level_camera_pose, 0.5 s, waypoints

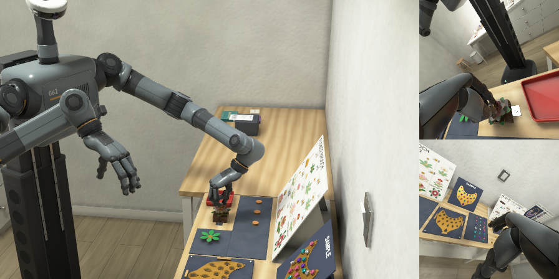R -251 611 1215, 0 100 0, 84 0 -55, 96, tips 17 -13 122, 29 106 123, 6 107 125, -18 107 121. L 24 903 1618, 0 100 0, 97 0 25, 6, tips 16 -35 124, 24 -58 126, 6 -57 125, -13 -40 66. Base. Camera 967, -1 38 92, 100 2 0
R437653554500600500584500445096t500500500i500500500m500500500r500500500 L506726654500600500597500525006t500500500i500500500m500500500r500500500 B500500500

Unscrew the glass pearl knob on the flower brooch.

L505726654500600501554499584000t501491497i500505498m500502499r500500495
